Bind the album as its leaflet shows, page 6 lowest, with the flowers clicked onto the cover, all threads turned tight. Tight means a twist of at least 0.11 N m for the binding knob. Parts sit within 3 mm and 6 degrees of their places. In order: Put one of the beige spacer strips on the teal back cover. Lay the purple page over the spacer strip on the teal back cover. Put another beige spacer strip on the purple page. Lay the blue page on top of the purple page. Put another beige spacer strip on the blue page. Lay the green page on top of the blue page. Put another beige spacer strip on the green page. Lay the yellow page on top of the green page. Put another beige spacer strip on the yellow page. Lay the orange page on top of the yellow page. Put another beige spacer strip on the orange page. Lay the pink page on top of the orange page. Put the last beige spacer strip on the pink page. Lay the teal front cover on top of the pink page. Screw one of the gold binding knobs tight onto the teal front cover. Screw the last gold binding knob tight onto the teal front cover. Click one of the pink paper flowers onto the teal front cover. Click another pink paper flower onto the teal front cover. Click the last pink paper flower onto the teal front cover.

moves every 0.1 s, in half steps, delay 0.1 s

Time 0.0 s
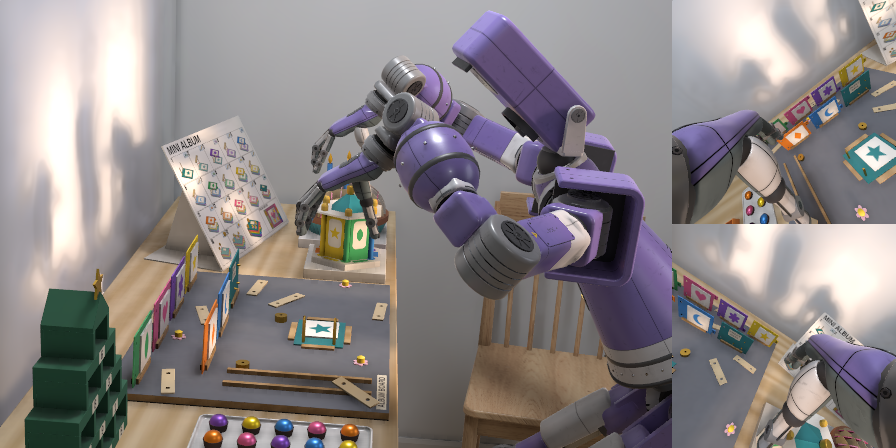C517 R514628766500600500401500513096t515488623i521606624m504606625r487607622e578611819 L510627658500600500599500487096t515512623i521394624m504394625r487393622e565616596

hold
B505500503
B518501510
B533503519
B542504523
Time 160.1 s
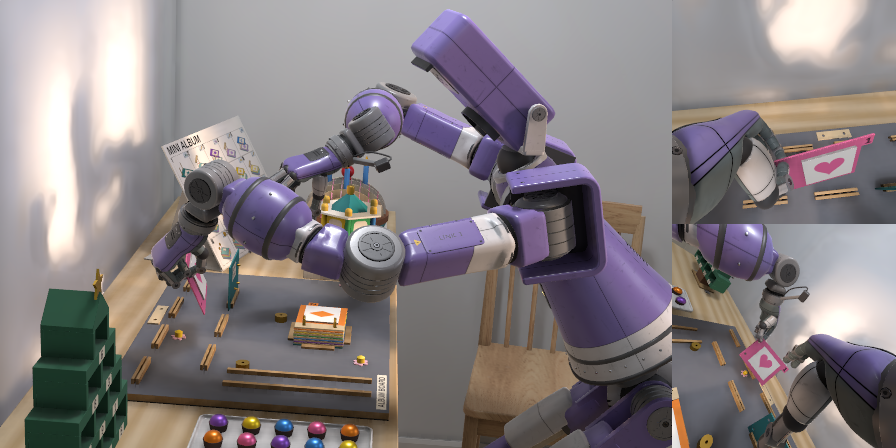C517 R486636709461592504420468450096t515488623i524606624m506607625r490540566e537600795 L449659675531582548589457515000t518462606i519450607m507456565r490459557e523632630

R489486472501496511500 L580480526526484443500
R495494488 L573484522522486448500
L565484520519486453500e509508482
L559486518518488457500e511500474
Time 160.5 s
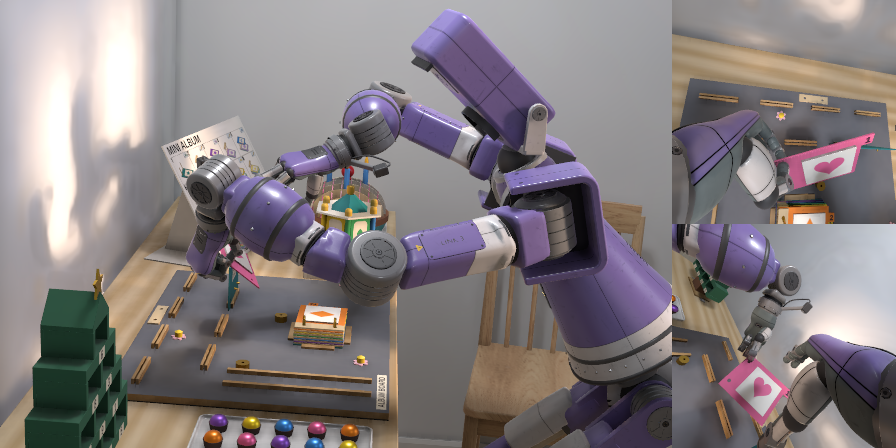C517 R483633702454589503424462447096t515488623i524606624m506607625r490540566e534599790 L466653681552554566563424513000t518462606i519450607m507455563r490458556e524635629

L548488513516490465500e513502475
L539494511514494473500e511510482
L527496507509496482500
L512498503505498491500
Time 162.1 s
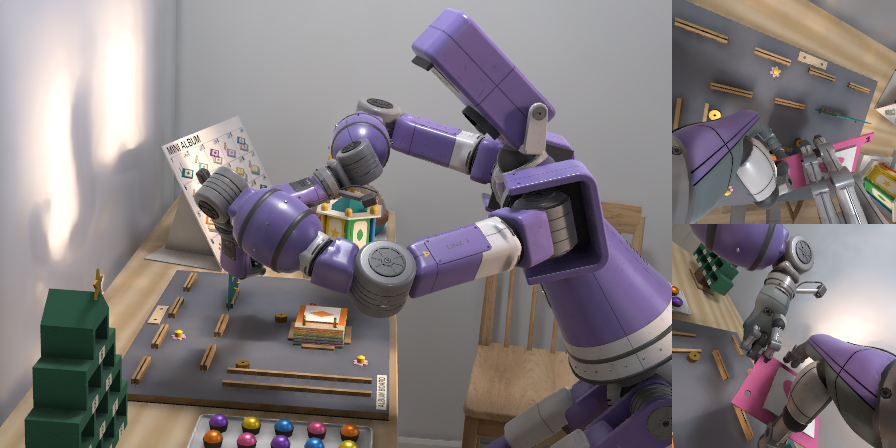C517 R479648697457590503421464450096t515488623i524606624m506607625r490540566e529607783 L479649685558528576537407506000t518462606i519450607m507455563r490458556e527636623

R500500500
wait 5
Rt500511501i500491501m500494500
hold
Rt500509501i500493500m500494500
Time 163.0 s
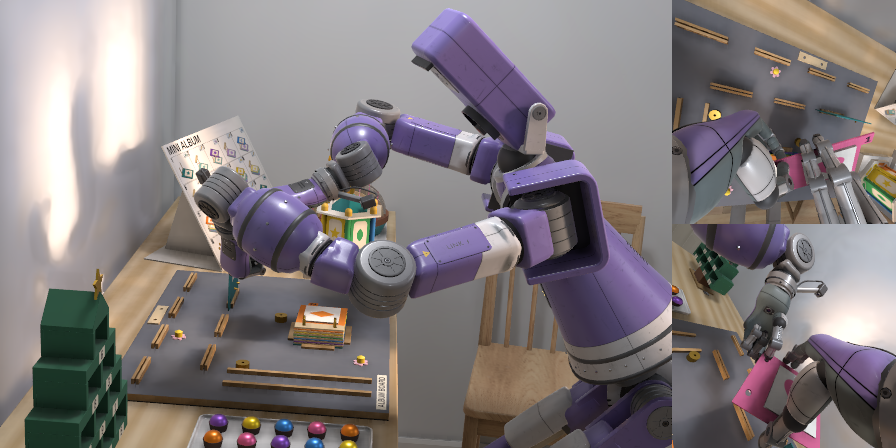C517 R479648697457590502421464450092t515494624i524600625m506603625r490540566e529607783 L479649685558528576537407506000t518462606i519450607m507455563r490458556e527636623

Rt500502500i500499500m500494500
Rt500501501m500494501
Rm500499501
Rt500509501i500494501m500499500
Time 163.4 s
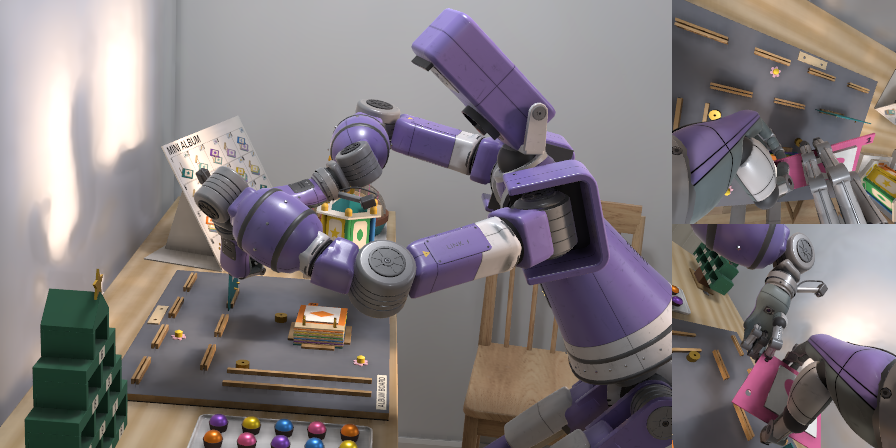C517 R479648697457590502421464450087t515496624i524599625m506598625r490540566e529607783 L479649685558528576537407506000t518462606i519450607m507455563r490458556e527636623

Rt500514501i500492501m500497500r500500498
Rt501515501m500495500r500500497
Ri499492501m500494500r500500497
Rr500500497
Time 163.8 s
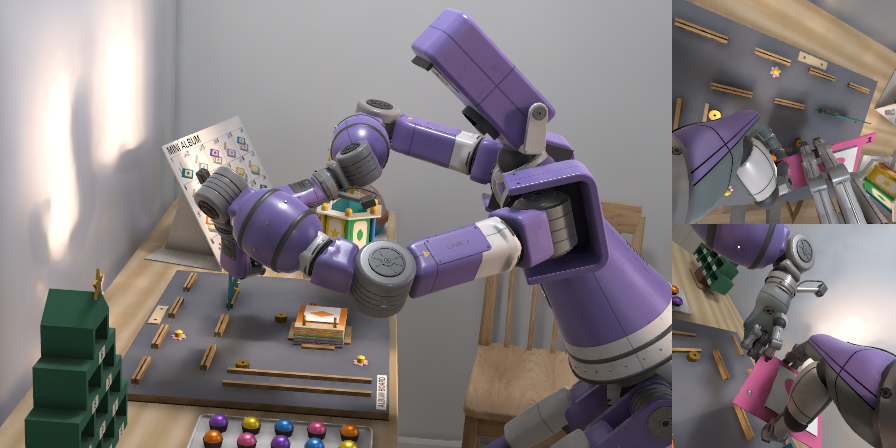C517 R479648697457590502421464450085t514498624i524598625m506598625r490540563e529607783 L478649685558528576537407506000t518462606i519450607m507455563r490458556e527636623

Rr500500497
hold
Rr500501497
hold
Lt501491495i501508495
Rr500501498 Lt500500501i500501500
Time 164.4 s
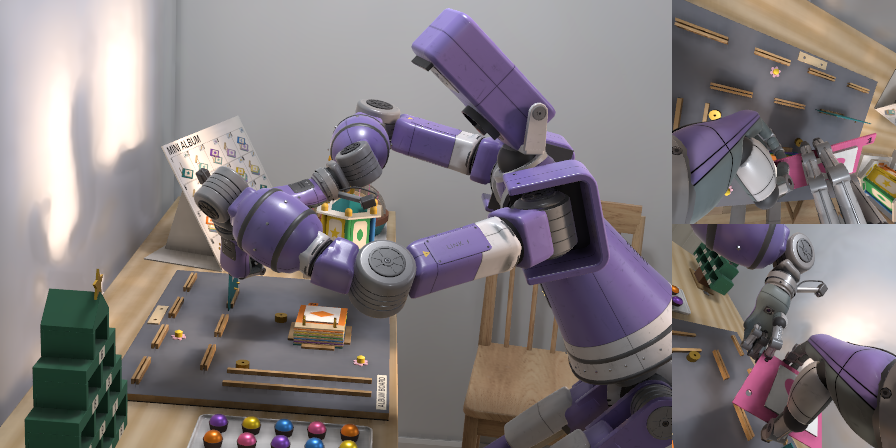C517 R479648697457590502421464450084t515498624i524598625m506598625r490541558e529607783 L478649685558528576537407506000t517462606i519450607m507455563r490458556e527636623

Lt500501500i500499500
Lt500502500
Rr500501499 Lt500502499i500498500
Lt500503500i499498500
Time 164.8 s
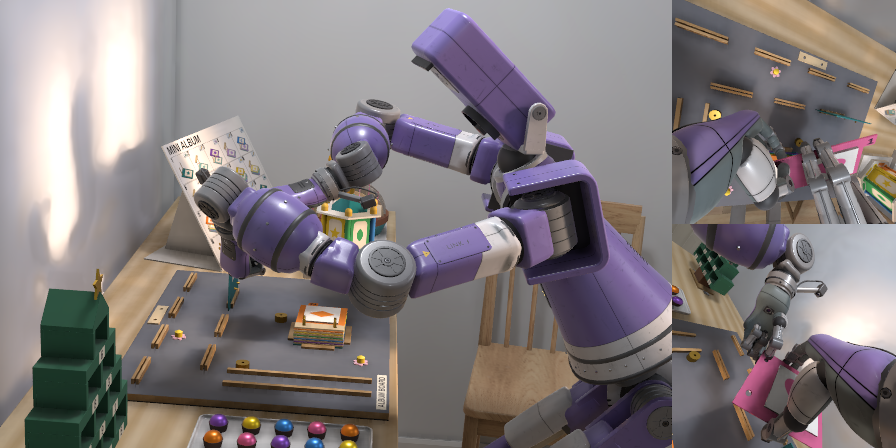C517 R479648697457590502421464450084t515498624i524598625m506597625r490542557e529607784 L478649685558528576537407506000t518464606i520448608m507455563r490458556e527636623

Lt500508501i498489500m500501504r500501504
Lt500506501i498490500m500500506r500501505
Lt500502500i499493500m500500506r500501505
Lt500498500m500500506r500501506
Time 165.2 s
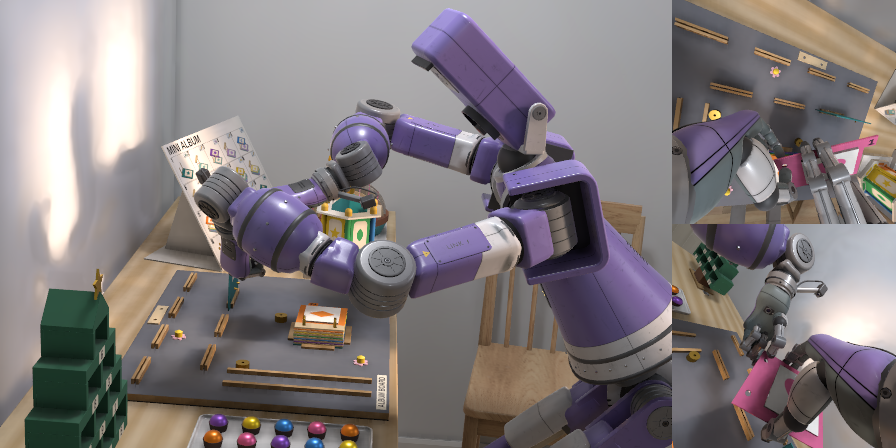C517 R479648697457590502421464450084t515498624i524598625m506597625r490543556e529607783 L479649685558528576537407506008t517470606i518438608m507456568r490459560e527636623

L496498491m500501505r500501505
L489494472
L483490454498506506500e498472491
L481488441499518518500e499464489
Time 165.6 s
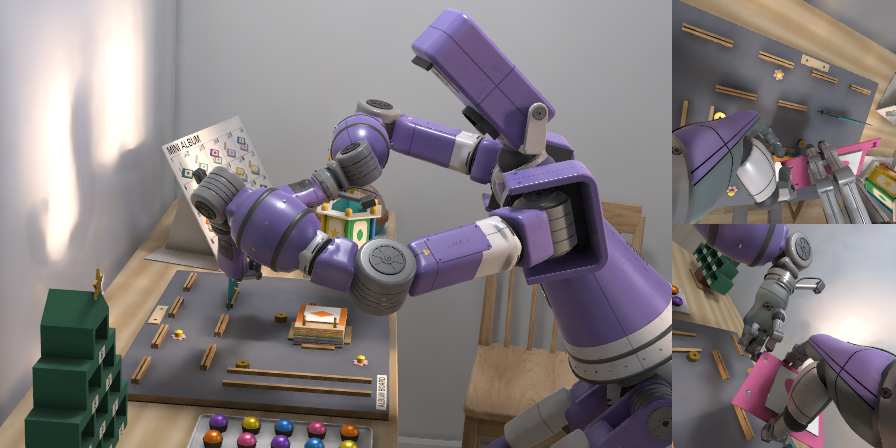C517 R479648697457590502421464450084t515498624i524598625m506597625r490543556e529607783 L477649681559528576537407506006t518468606i518437608m507457573r490460565e527635623

R506502500499504498500 L486488444497530532500m500500501
R517508498500512494500 L498492460497542543500
R530518496501522488500 L505496472496548546500
R543524493500530484500 L509496475495550548500
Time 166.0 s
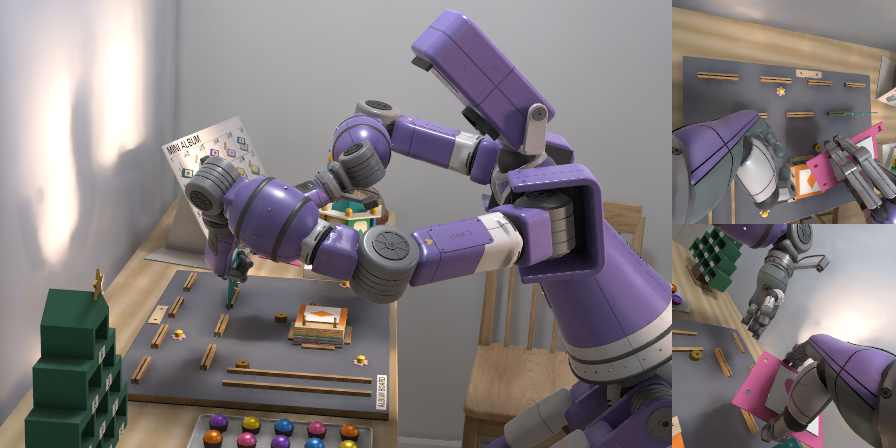C517 R482649697461592505417467455084t515498624i524598625m506597625r490543556e528607782 L476647670566546559560420495006t517468606i518437608m507457574r490460566e527629621

R552530491501536480500e484498444 L509496475495548548500
R562536492502544476500e483498431 L510498478497548549500
R564538493503546474500e484506436 L511498476497550549500
R558538493502540476500e489510441 L511498476496548546500
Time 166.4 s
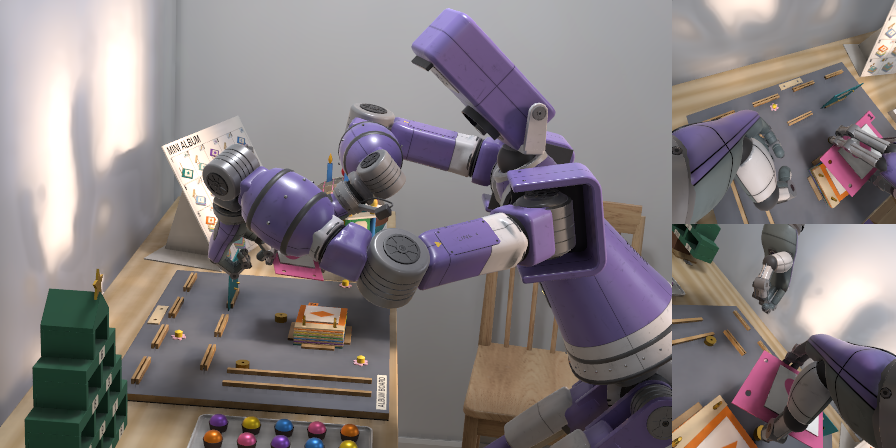C517 R495656695478597514404481481084t515498624i524598625m506597625r490543556e525607771 L477648664562571534579445472006t517468606i518437608m507457574r490460566e530629616

R549542495501534480500e493502448 L513498476497550549500
R536546495502526486500e494500461 L515500477497550549500
R521546498501516490500 L515498475497548549500
R509542498 L515500475496546546500
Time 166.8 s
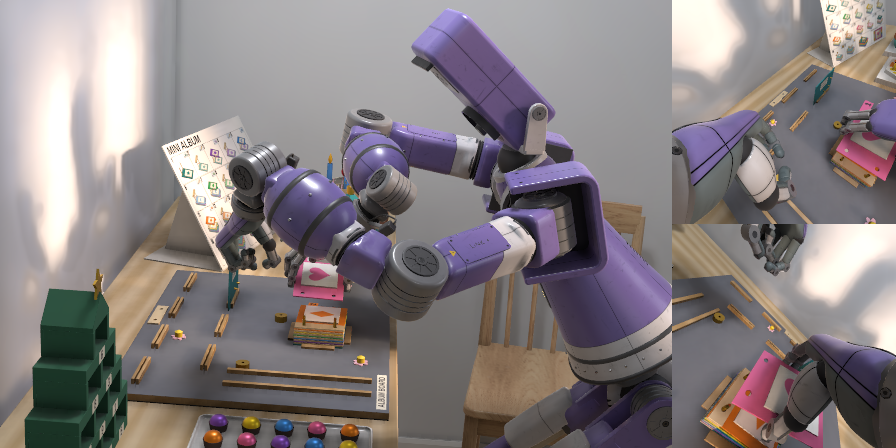C517 R505666694495598518400494504084t515498624i524598625m506597625r490543556e523609760 L479648658539591512578474443006t517468606i518437608m507457574r490460566e536631608

R502528501501502498500 L513500476497544543500
R500512500t500513501i500492501 L512502480498538537500
L511502482497534532500
L509500484497528526500
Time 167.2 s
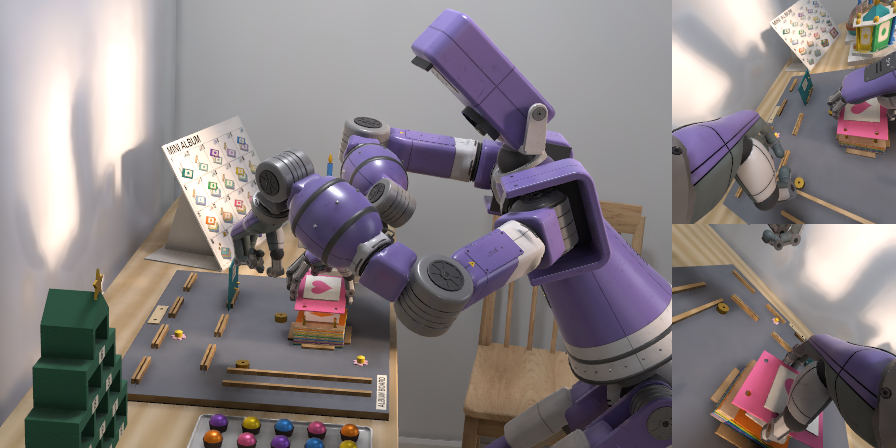C517 R505671694497598518400496506084t515498624i524598625m506597625r490543556e523612759 L481649653511599501562494421006t517468606i518437608m507457574r490460566e544633601

L505500489500518516500
L503502497500508506500
L501502498
hold
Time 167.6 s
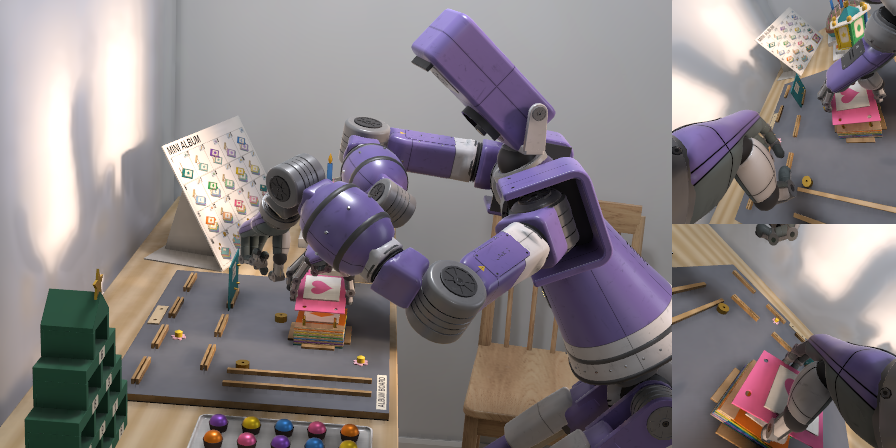C517 R505671694497598518400496506084t514498624i524598625m506597625r490543556e523612759 L482649651500600500552500415006t517468606i518437608m507457574r490460566e548634597

hold
R501514502492502500500
R501526502486502498500
R501526502
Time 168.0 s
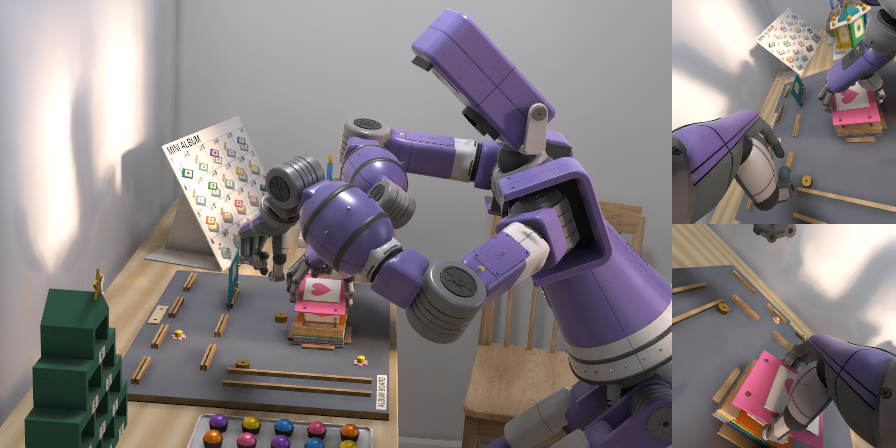C517 R506673695497599515400496507084t514498624i524598625m506597625r490543556e523613760 L481649651501600500553499415006t517468606i518437608m507457574r490460566e548634597

R500516500496500499500
R501510498
R501510498
R500508500
